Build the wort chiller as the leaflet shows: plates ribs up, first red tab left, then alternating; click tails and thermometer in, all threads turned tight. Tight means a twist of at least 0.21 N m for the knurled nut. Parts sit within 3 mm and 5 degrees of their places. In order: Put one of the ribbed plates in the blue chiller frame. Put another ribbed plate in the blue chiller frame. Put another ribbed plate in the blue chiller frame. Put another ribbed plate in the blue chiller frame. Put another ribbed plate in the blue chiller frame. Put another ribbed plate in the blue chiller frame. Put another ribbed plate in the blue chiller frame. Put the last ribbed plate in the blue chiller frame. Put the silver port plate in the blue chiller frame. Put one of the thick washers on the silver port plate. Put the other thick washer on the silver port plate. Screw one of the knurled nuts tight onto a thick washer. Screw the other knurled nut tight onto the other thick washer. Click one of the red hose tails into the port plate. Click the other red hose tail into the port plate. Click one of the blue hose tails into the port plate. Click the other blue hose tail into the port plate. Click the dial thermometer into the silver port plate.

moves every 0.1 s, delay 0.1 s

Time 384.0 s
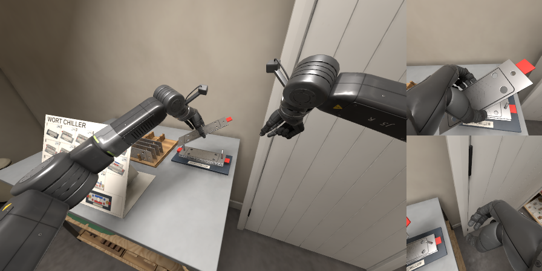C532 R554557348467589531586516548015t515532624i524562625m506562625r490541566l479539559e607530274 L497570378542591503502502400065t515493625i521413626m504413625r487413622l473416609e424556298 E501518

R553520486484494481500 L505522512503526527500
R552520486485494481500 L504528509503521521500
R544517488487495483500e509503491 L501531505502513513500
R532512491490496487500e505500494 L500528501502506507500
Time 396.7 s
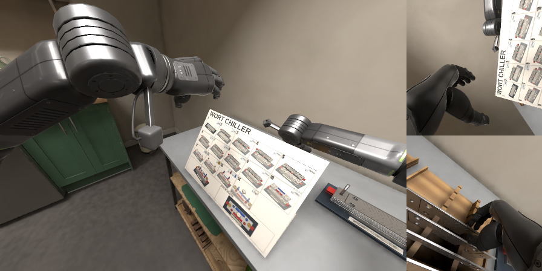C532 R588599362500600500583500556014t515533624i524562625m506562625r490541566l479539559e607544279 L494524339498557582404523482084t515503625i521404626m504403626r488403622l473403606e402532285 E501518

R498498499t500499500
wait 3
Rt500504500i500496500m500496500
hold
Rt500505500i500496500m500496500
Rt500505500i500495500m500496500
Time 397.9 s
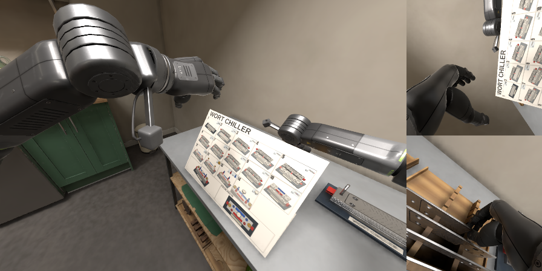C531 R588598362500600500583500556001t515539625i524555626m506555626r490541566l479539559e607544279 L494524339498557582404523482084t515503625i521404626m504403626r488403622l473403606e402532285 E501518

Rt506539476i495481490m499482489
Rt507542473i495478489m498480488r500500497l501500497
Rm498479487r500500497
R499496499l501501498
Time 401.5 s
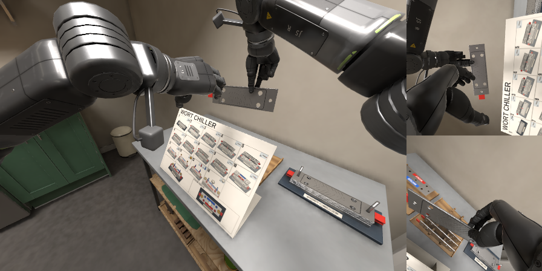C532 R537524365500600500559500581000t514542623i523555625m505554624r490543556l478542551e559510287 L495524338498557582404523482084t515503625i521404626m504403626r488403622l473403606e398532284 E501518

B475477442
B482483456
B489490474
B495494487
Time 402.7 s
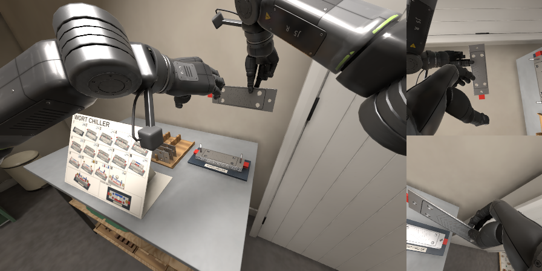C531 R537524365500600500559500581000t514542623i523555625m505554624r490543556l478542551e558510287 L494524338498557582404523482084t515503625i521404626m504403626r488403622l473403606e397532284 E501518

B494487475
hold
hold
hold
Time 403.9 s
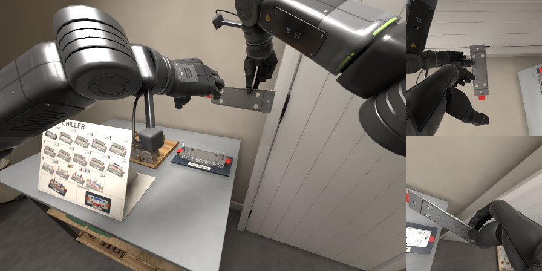C531 R536526365495600500558503581000t514542623i523555625m505554624r490543556l478542551e563510285 L495525337497557582405523481084t515503625i521404626m504403626r488403622l473403606e402532285 E501518

R479534494498494532500 L508519471500496499500
R474542493497493539500 L506528487500496499500
R471547493497493543500 L503535511500497500500
R468550493497493545500 L499536530
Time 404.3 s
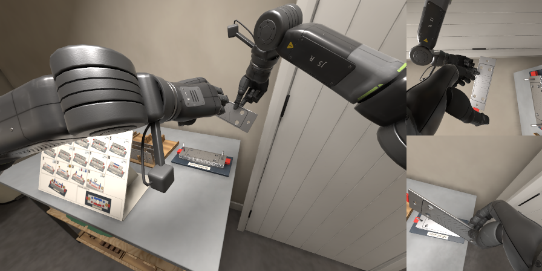C531 R525540363453588495544528585000t514542623i523555625m505554624r490543556l478542551e579521288 L497534331494557582406524476084t515503625i521404626m504403626r488403622l473403606e402534286 E501518

R467550493497493545500 L497531538e497523504
R468547493497493543500 L496527538
R471541493498494539500 L496523534
R478531494499495530500 L497518526
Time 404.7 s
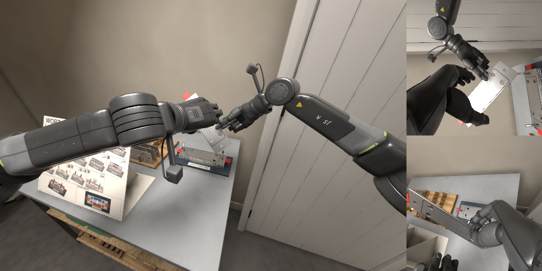C532 R510558360413547486512549586000t514542623i523555625m505554624r490543556l478542551e595548288 L496547345493557582406524475084t515503625i521404626m504403626r488403622l473403606e401543288 E501518

R485522496499497521500 L498512518
R492510498500498511500 L499504508
hold
R499498499500500501500
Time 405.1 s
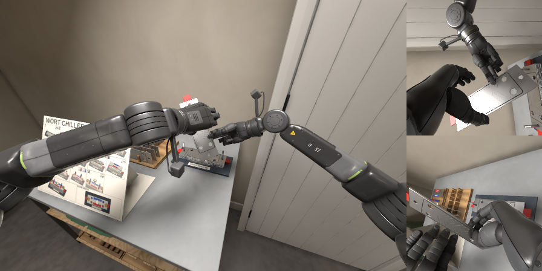C532 R505565359405524482496551586000t514542623i523555625m505554624r490543556l478542551e598565286 L495552352493557582406524475084t515503625i521404626m504403626r488403622l473403606e402547289 E501518

hold
Rt505539476i495476487m499480488
hold
hold
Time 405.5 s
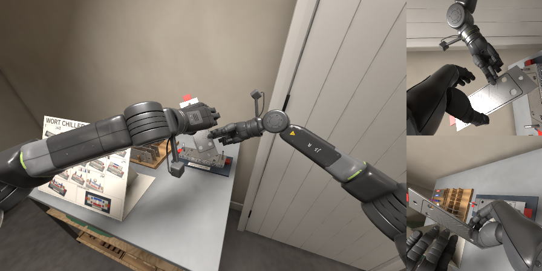C531 R505565359404523482496552586000t514542623i523554625m506554624r490543556l478542551e598565286 L495552352493557582406524475084t515503625i521404626m504403626r488403622l473403606e402547289 E501518

R500499498 L500500499
hold
hold
hold
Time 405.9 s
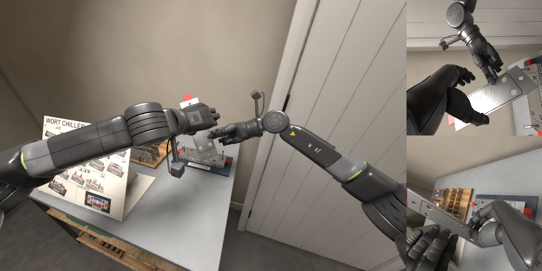C531 R505566359404523482496552585000t514542623i524554625m506554624r490543556l478542551e598565286 L495552352493557582406524475084t515503625i521404626m504403626r488403622l473403606e402548289 E501518

L499503505499500499500
L498508512
L497512516498500499500
L497512516
L498510513499500499500
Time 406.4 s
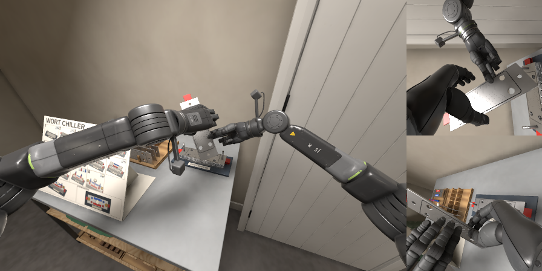C531 R505566359404523482496552585000t514542623i524554625m506554624r490543556l478542551e598565286 L495555356494559581406525475084t515503625i521404626m504403626r488403622l473403606e402550289 E501518

L499508510
L499503505500500500500
hold
L500498499
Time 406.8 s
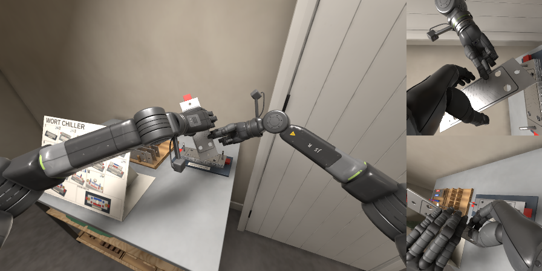C532 R505566359405523482496552585000t514542623i524554625m506554624r490543556l478542551e598565286 L494559361494560580407525475084t515503625i521404626m504403626r488403622l473403606e403552290 E501518

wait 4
L500498498
hold
hold
hold
Lt500496500i500504500m500505500r500505500l500505502
Lt500490500i500509500m500511500r500510500l500510503
Lt500490500i500510500m500512500r500511500l500509502
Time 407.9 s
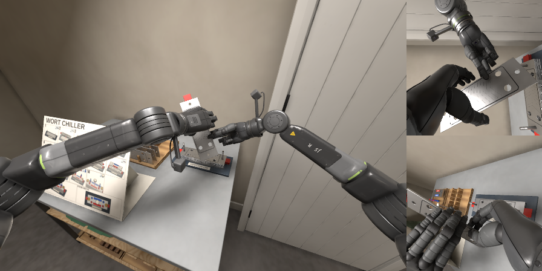C531 R505566359404523482496552585000t514542623i524554625m506554624r490543556l478542551e598565286 L494559361494560580406525475082t515502625i521405626m504404626r488404622l473405607e403552290 E501518

Lt500501500i500498500m500500499r500504500l499501500
Lt500496500i501500500m500499500r500502500l499498499
Lt500487500i500504500m500501500r500501500
Lt501481499i500510500m500505500r500502500
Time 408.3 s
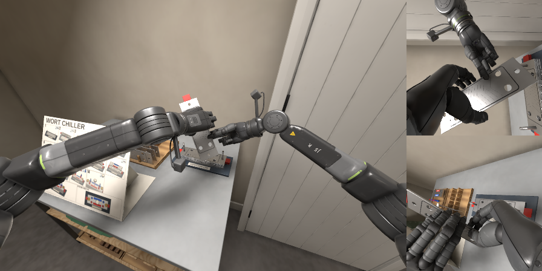C531 R505566359405523482496552586000t514542623i524554625m506554624r490543556l478542551e598565286 L494559361494560580406525475069t515495625i521411626m504411625r488413622l473416611e403552290 E501518

Lt501483499
Lt501482498i500510499m500507499l499499499
Ll499499499
Ll499499498
Li500509500
Lr500503500
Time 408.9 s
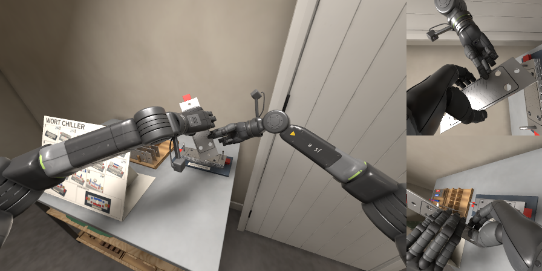C531 R505565359405523482496552586000t514542623i524554625m506554624r490543556l478542551e598565286 L494559361494560580406525475065t515493624i521413625m504413625r488412622l473417611e403552290 E501518

Rt504530484i496482491m499484491
Rt501511496i499494497m500494497
Rt500499500i501500500m501500500
Ri501501500m501501500
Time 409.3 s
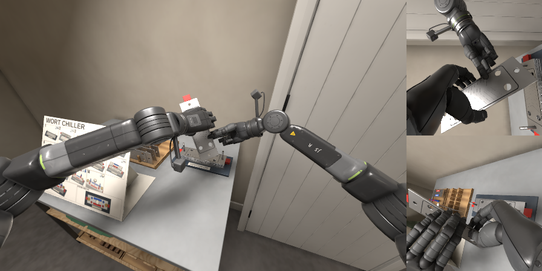C531 R505565359405523482496552586000t514541624i523555625m506554625r490543556l478542551e598565286 L494559361494560580406524475065t515493624i521413625m504413625r488413622l472416609e403552290 E501518

Rt500499500i500502500m500502500
Rt500499500i500502500m500502500
Rt500495500i500505500m500505500r500499501l500499501
Rt501493500m500505500r500498504l500498504
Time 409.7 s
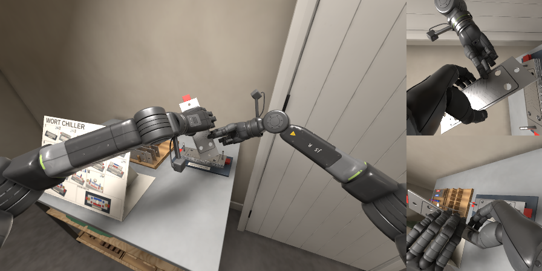C531 R505565359404523482496552586004t514538624i524557625m506557625r490543556l478542551e598565286 L494559361494560580406525475065t516493624i521413625m504413625r488413622l472416609e403552290 E501518

Rt501495500i500503500m500503500r500499503l500499503 Lt499482499
Rr500499507l501498503
R501499499l501499504
R506498500
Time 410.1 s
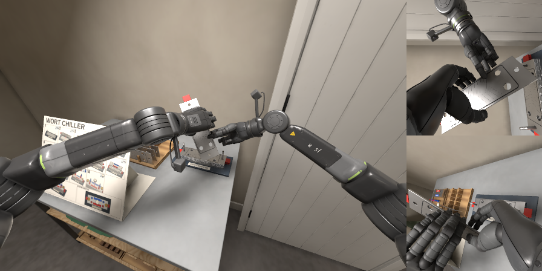C531 R505565359404523482496552586013t515533624i523561625m506561625r490541562l478539555e598565286 L494559361494560580406525475065t516493624i521413625m504413625r488413622l472416609e403552290 E501518

R512496502r500500502l500501503
R519494503l500500502
R523493502500500499500r500500501 L500498499500499500500
R525493497499502496500 L500499500498498499500t498482499
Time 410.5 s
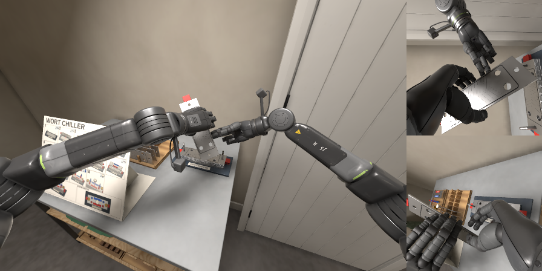C531 R510564360404523482496552586013t515533624i524561625m506561625r490540565l478539559e599565285 L494559361494560580406525475065t516493624i521413625m504413625r488413622l472416609e403552290 E501518

R526493491498505492500 L500501502496496498500
R536492485497508486500 L501503505493494496500
R547491481495511481500 L501505508491492494500e512498506
R553490478494512479500 L501507511488489492500
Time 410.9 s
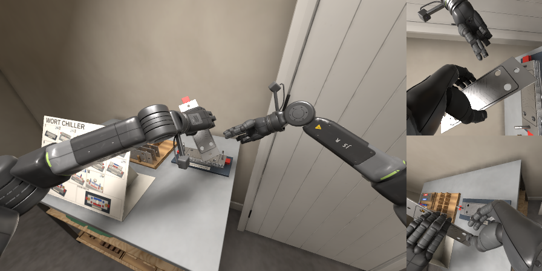C532 R523562357407536489511554584013t515533624i524561625m506561625r490540566l478539560e606561280 L494560362491566575409526467065t515493624i521413625m504413625r488413622l472416609e405552291 E501518

R554491477494512479500 L501508513485487491500
R554491478494512478500e517473480 L502510515483486490500
R554490478493513478500 L501510516483486490500
R553490478493513478500 L501510515483485490500
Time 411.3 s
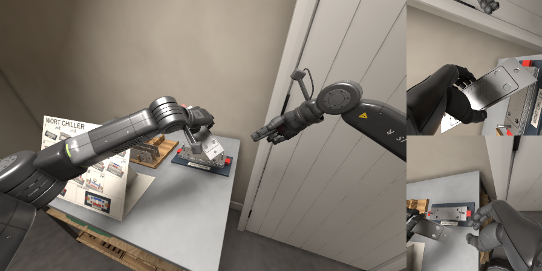C532 R546560349421561500541553574013t515533624i524561625m506561625r490540566l478539560e616550271 L495565368489581557421527446065t515493624i521413625m504413625r488413622l472416609e411551294 E501518

R552490478494512478500 L500510515483485490500
R552490479494512477500 L501511515483485490500
R552491479493512477500 L500511516483485490500
R551491479493512478500 L500511516483485490500
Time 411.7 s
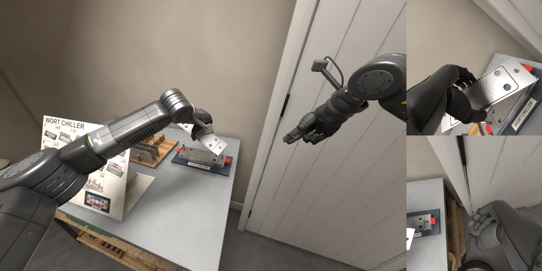C532 R569557341443582506568542560013t515533624i524561625m506561625r490540566l478539560e620542264 L496570373492594533438521424065t515493624i521413625m504413625r488413622l472416609e420552297 E501518

R551491479493512478500e505486490 L499512516483485490500
R552491479493512477500e503482487 L499513515483486490500
R552492479493513477500e504479483 L499513514485487490500
R552493479494513478500e503477482 L499517511488489492500
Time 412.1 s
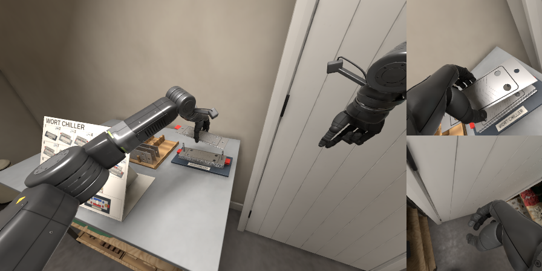C531 R591555333471595506587524544013t515533624i524561625m506561625r490540566l478539560e622537259 L496577380501600508457508410065t515493624i521413625m504413625r488413622l472416609e430552299 E501518

R549496481494512479500e502479483 L499519507492492495500
R538514485495509483500e504488484 L499519503496496498500
R524534490496506488500e506502489 L499517501
R511541494 L499514500
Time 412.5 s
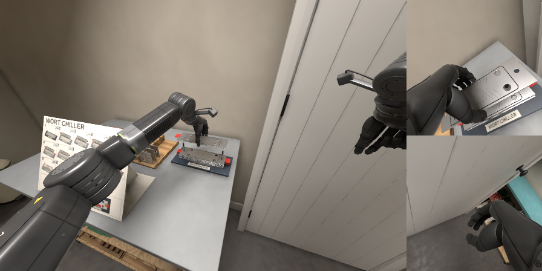C531 R610558326496600501596503529013t515533624i524561625m506561625r490540566l478539560e624530252 L496584382507600498466501406065t514493624i521413625m504413625r488413622l472416609e436554300 E501518

R504533497 L499510499
R499517499 L499503499
hold
hold
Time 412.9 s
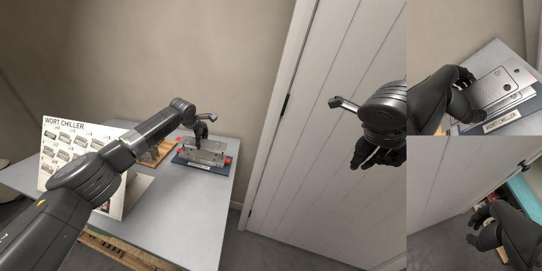C532 R612570325500600500596500528013t515533624i524561625m506561625r490540566l478539560e626534249 L496588382507600498466501406065t514493624i521413625m504413625r488413622l472416609e435557300 E501518

Lt501481499
hold
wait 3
R499497499
hold
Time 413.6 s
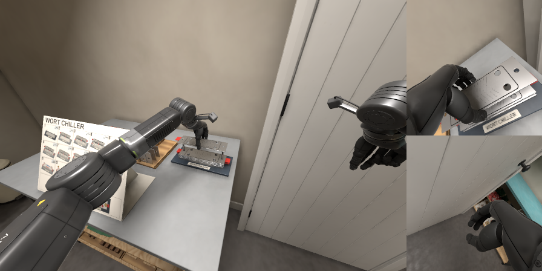C532 R612570325500600500596500528013t515533624i524561625m506561625r490540566l478539560e626534249 L496588382507600498466501406065t515493625i521413625m504413625r488413622l472416609e436557300 E501518

hold
hold
L499503499
L499508499499500501500
L499510499499500502500
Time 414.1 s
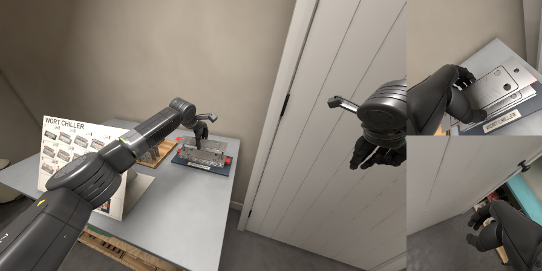C532 R612569325500600500596500528013t515533624i524561625m506561625r490540566l478539560e626534249 L496589382507600499466501406065t515493625i521413625m504413625r488413622l472416609e436557300 E501518

L499506499
L499504498
L499503498
hold
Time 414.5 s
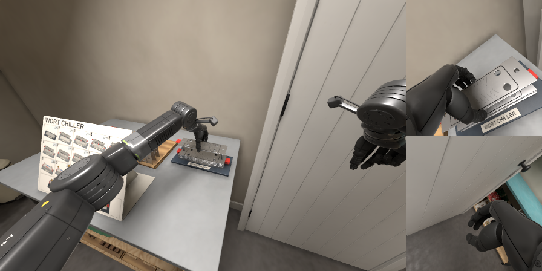C532 R612569325500600500596500528013t515533624i524561625m506561625r490540566l478539560e626534249 L496592382505600497466499406065t515493625i521413625m504413625r488413622l472416609e436559300 E501518

hold
hold
L499499499
L499499499500500501500
L499499499501500501500
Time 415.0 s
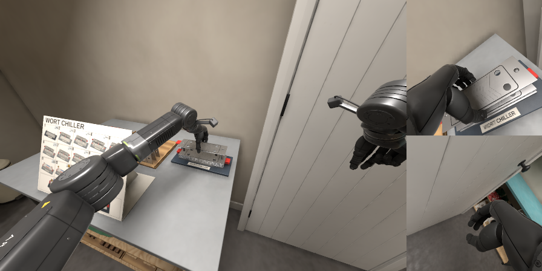C532 R612569325500600500596500528013t515533624i524561625m506561625r490540566l478539560e626534249 L496593382505600497466499406065t515493625i521413625m504413625r488413622l472416609e436559300 E501518

L500499499501500501500
hold
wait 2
L499498498
hold
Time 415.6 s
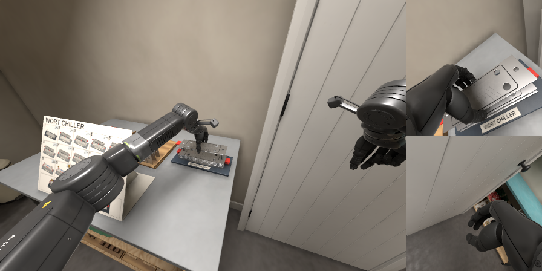C532 R612569325500600500596500528013t515533624i524561625m506561625r490540566l478539560e626534250 L496593382504600498466500406065t515493625i521413625m504413625r488413622l472416609e437559300 E501518

L498499498
hold
L499498499
hold
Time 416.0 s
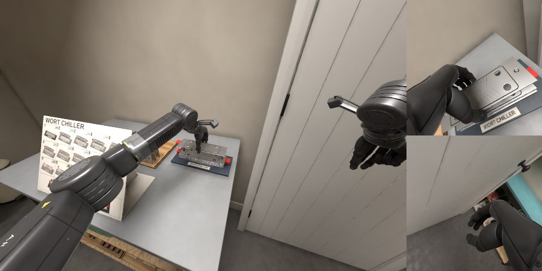C532 R612569325500600500596500528013t515533624i524561625m506561625r490540566l478539560e626534249 L496594382504600498466500406065t515493625i521413625m504413625r488413622l472416609e436559300 E501518

hold
hold
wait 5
L498505498
L498512498
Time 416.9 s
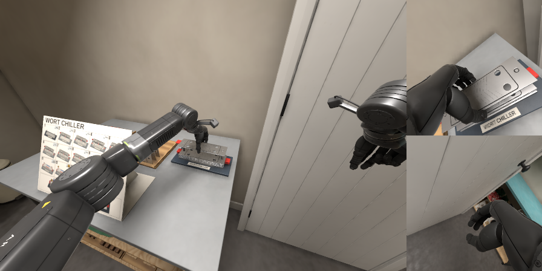C532 R612569325500600500596500528013t515533624i524561625m506561625r490540566l478539560e626534249 L496593382504600498466500406065t515493625i521413625m504413625r488413622l472416609e436559300 E501518

L498518499e500507499
L499518500
L499517499
L499517498500500499500
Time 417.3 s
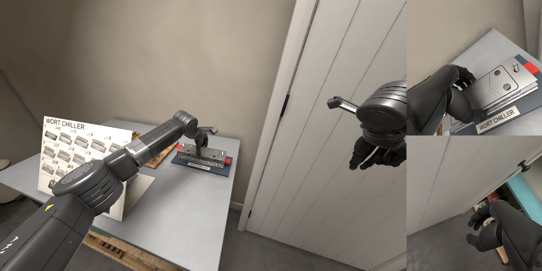C531 R612570326500600500596500528013t515533624i524561625m506561625r490540566l478539560e626534250 L496601382504600498466500406065t515493625i521413625m504413625r488413622l472416609e435562300 E501518

L499509499
hold
hold
L499499499
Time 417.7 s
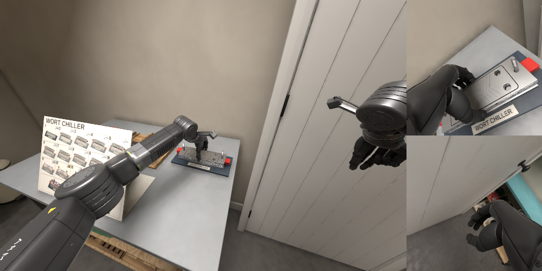C531 R612570326500600500596500528013t515533624i524561625m506561625r490540566l478539560e626534250 L496605382504600498466500406065t515493625i521413625m504413625r488413622l472416609e435565299 E501518

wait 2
Lt500486499i499507500m500504499
Lt500495500i500502500m500501500r500501500
Lt500501500i500499500m500499500r500499500
Lt500501500i500499500m500499500r500498500l500498500
Lt500501500i500498500m500498500r500498500l500497500
Lt500502500i500497500m500497500r500497500l500497500
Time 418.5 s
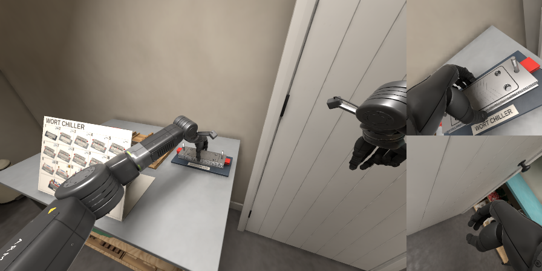C531 R612570326500600500596500528013t515533624i524561625m506561625r490540566l478539560e626534250 L496605382504600498466500406069t515495624i521411625m504411625r487411622l472414609e435565299 E501518

Lt500506500i500495500m500494500r500494500l500494499
Lt500507500i500494500m500494500r500493500l500489497
Ll500491497
Lm500498500
Li500499500
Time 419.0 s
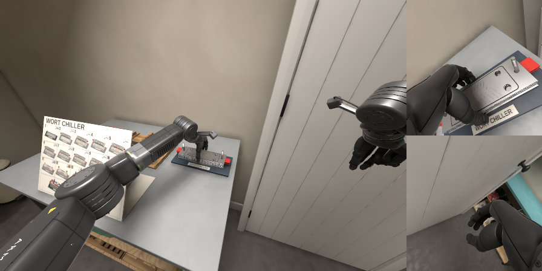C531 R612570326500600500596500528013t515533624i524561625m506561625r490540566l478539560e626534250 L496605382504600498466500406082t515502624i521405625m504405625r487404622l472403606e435565299 E501518

hold
L499497498
L499488498
L499476499
L499461499
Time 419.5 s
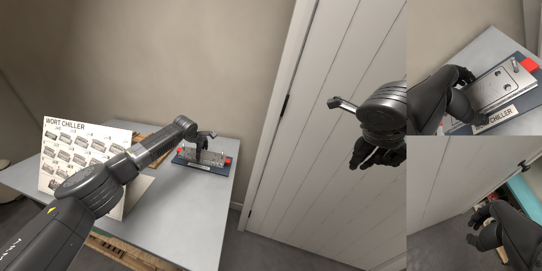C531 R612570326500600500596500528013t515533624i524561625m506561625r490540566l478539560e626534250 L496604382504600498466500406084t515503624i521404625m504404625r487403622l472402606e435564299 E501518

L499451498
L496445495500496496500
L492444491499492491500e489475500
L484445484498485484500
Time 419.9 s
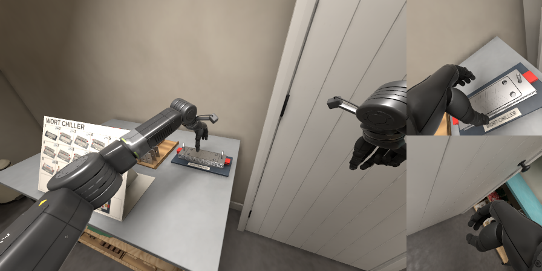C531 R612570325499600500596501528013t515533624i524561625m506561625r490540566l478539560e626534250 L496586382506600498468500405084t515503624i521404625m504404625r487403622l472402606e435556300 E501518

R498498499 L479447478497479478500
L476448474496476474500
L477448474496475473500
L478450473496475473500e464497488
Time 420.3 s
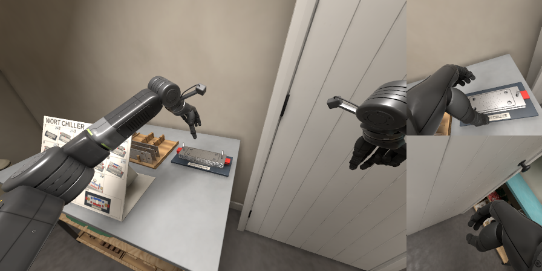C531 R612569325500600500596500528013t515533624i524561625m506561625r490540566l478539560e626534250 L490564374534594501494503400084t515503624i521404625m504404625r487403622l472402606e421552297 E501518

L478450473496475473500
L477449473496475472500
L478450473497475473500
L479451472497475473500
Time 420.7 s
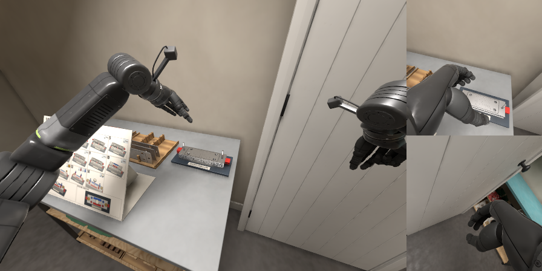C532 R612569325499600500596501528013t515533624i524561625m506561625r490540566l478539560e626534250 L482543364564576514528494404084t515503624i521404625m504404625r487403622l472402606e407550292 E501518

L480451472496476473500
L481451473496477474500e489487492
L483456475497479476500e493485494
L486465480498483481500
